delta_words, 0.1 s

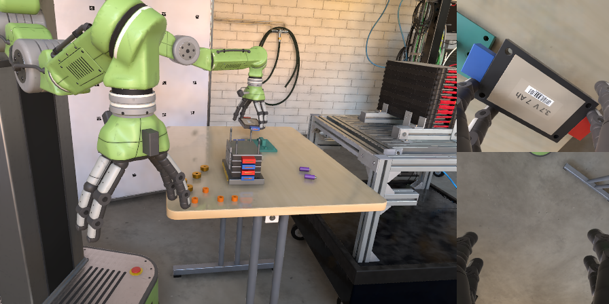R -122 259 451, 0 100 0, 74 0 68, 126, tips 18 -74 147, 18 74 147, -18 74 147, -18 -74 147. L 113 344 1363, -1 100 -1, -67 0 74, 126, tips 19 80 144, 18 -69 147, -18 -51 151, -18 76 145. Base. Camera 1099, 2 33 94, 100 -5 0

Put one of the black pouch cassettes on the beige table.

R right 0 tipaway 0 L right 1 down 30 away 19 tipaway 1 ccw 1 tipright 1 close 7t500500500i500511503m500513501r500482506 B500500500
